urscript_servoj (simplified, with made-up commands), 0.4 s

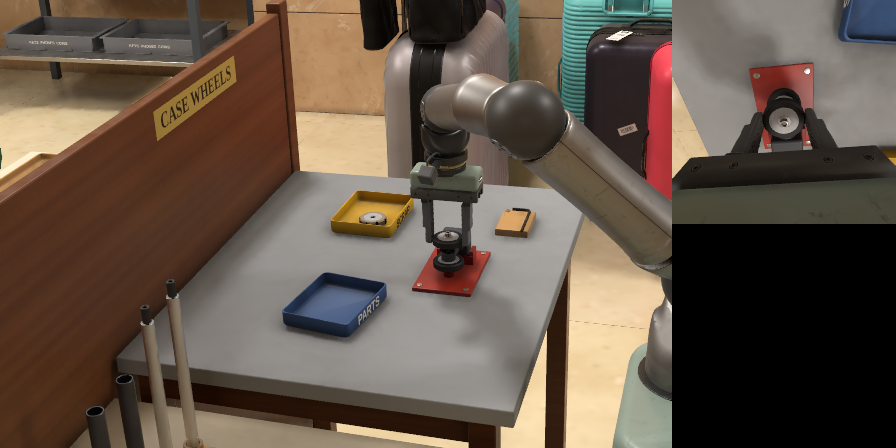R joints -39 44 -85 113 47 71 27, 450 -159 82, 0 0 -100, 100 0 0, 51. Torso joints 379. Base. Camera 29 1478 885, 32 -85 -42, -94 -33 -6
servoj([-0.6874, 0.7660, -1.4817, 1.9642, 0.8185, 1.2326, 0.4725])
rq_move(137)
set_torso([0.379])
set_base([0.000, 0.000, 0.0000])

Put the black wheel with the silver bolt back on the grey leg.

servoj([-0.6842, 0.7691, -1.4738, 1.9711, 0.8253, 1.2217, 0.4682])
rq_move(159)
